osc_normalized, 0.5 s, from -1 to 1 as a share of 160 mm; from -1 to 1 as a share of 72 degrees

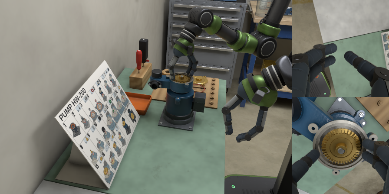R 513 -20 212, -1 -1 -100, -81 -59 1, 70, tips 0 -43 145, 12 43 146, -12 44 147. L 399 457 293, 34 25 -91, 87 -45 20, 13, tips 0 15 145, 12 -14 147, -12 -15 147. Base. Camera 590 1042 740, 5 -85 -52, -100 -7 2

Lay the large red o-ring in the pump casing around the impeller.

[-0.001, -0.005, 0.089, 0.000, 0.000, 0.000, -0.30, 0.000, -0.030, 0.000, 0.000, 0.027, 0.000, 0.000, 0.024, 0.000, 0.000, 0.000, 0.000, 0.000, 0.000, 0.000, 0.80, 0.000, 0.000, 0.000, 0.000, 0.000, 0.000, 0.000, 0.000, 0.000, 0.000, 0.000, 0.000]
